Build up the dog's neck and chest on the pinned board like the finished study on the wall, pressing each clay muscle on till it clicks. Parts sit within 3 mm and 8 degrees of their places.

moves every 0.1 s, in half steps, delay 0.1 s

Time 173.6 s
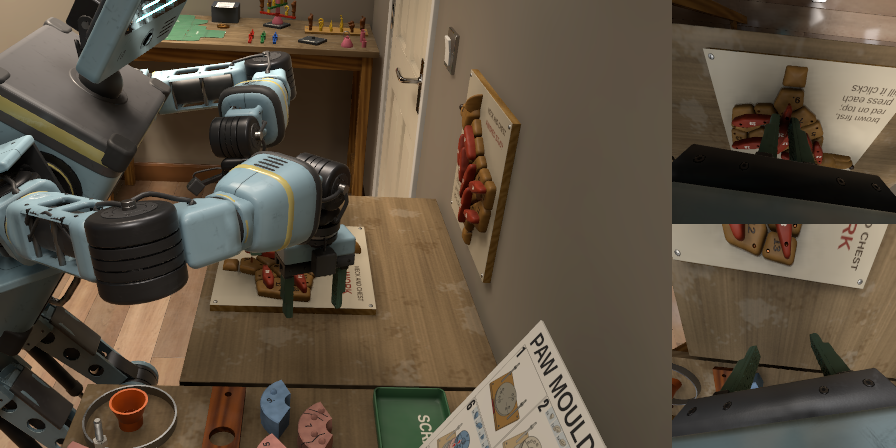C528 R499654470501600499592500539070e450594410 L473657520518598499510499599014e472601597

hold
L501502502500506500500
L503506503500510500500
L503512503500508500500
L500516500
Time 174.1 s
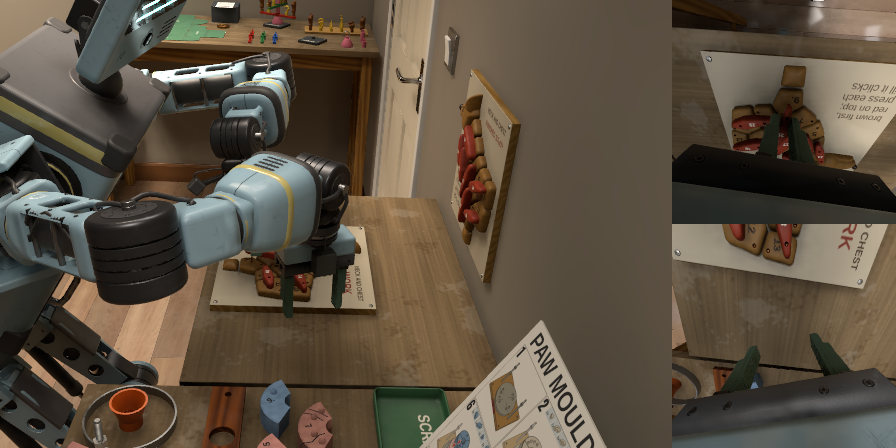C528 R499654470501600499592500539070e450594410 L473658520518598498514499599014e472601598

L498516501
L500514500
hold
hold
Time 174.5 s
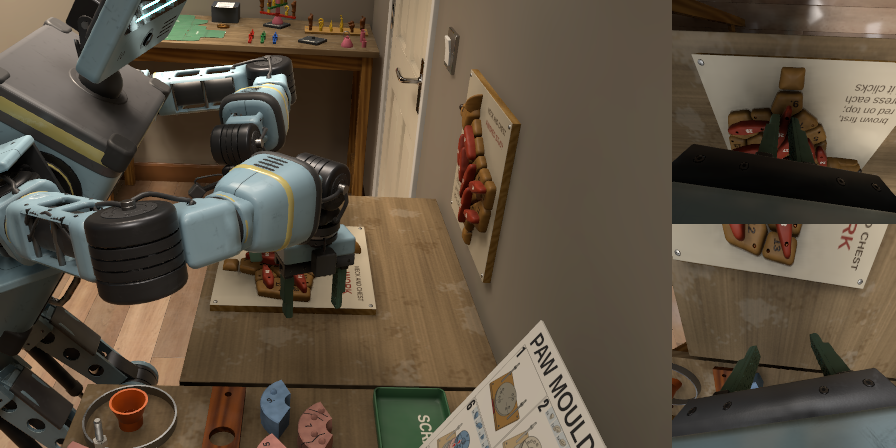C528 R498654470501600499592500539070e450594410 L473661520518598498516499599014e472603598

hold
L500500500500500500510
L500500500500500500506
hold
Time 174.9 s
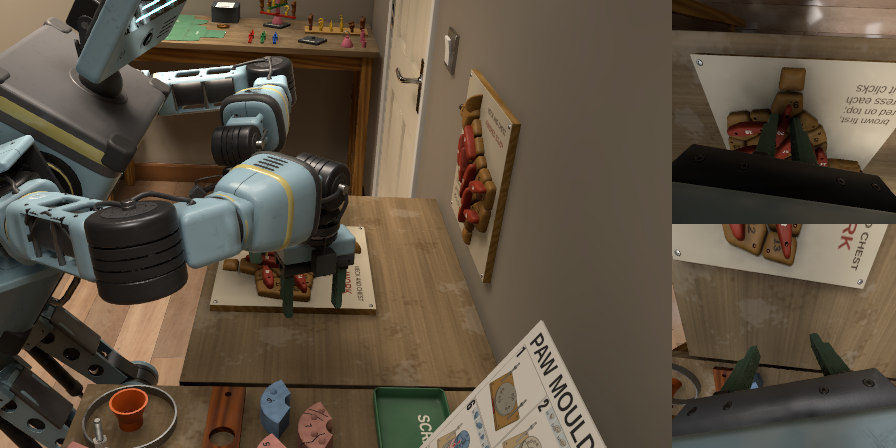C528 R499654470501600499592500539070e450594410 L473661520518598498516499599024e472603598

hold
L500496500
L500488500
L506488498500500506500
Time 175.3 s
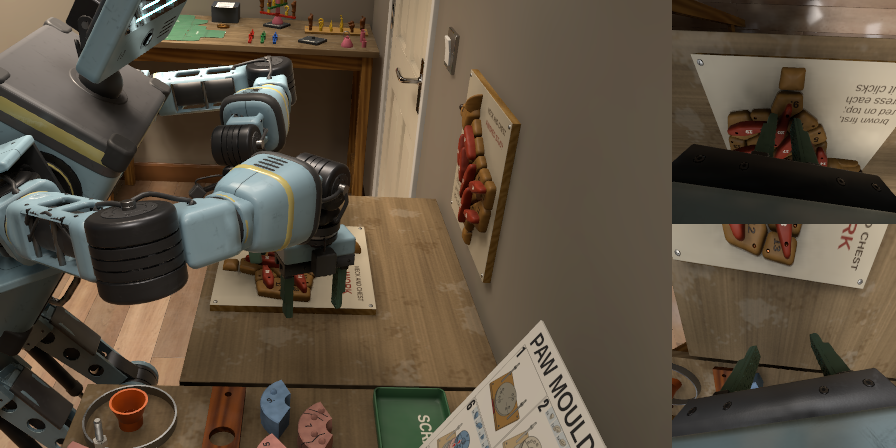C528 R499654470501600499592500539070e450594410 L473661520518598498516499599020e472603598

L514494497504500520500
L517498495503500524500
L516498496502500521500
L507498497503500512500
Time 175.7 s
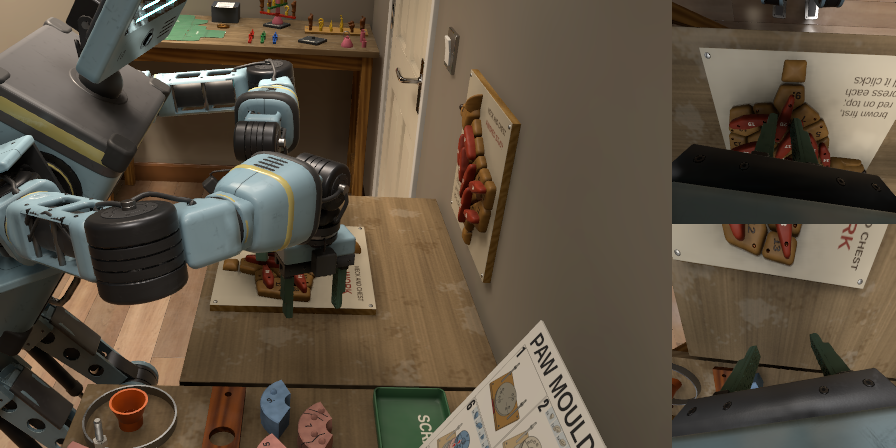C528 R499654470501600499592500539070e450594410 L476659520504600500516500599020e472605597

L502500499
L502500499500500500500
hold
L500500500
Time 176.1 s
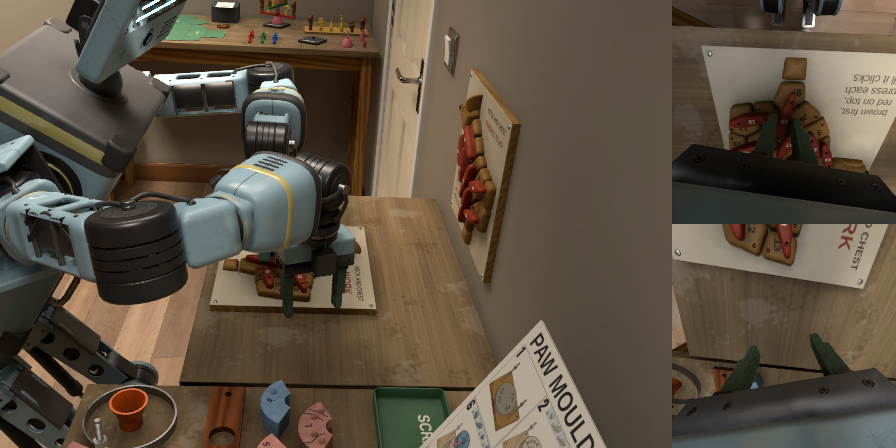C528 R498654470501600499592500539070e450594410 L477659519501600501516499599020e472606596

L500500500500500500480
hold
hold
hold
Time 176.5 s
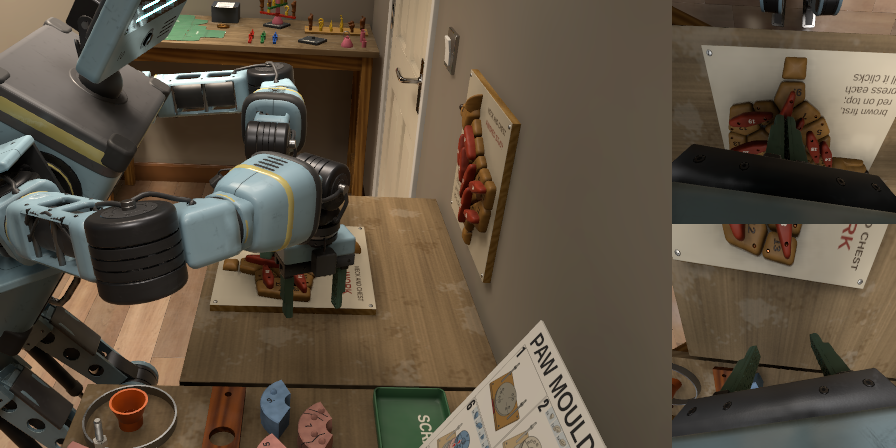C528 R499654470501600499592500539070e450594410 L477659519501600500516499599000e472606596

L498506501
L498518501
L500526500
L502536499e501510497
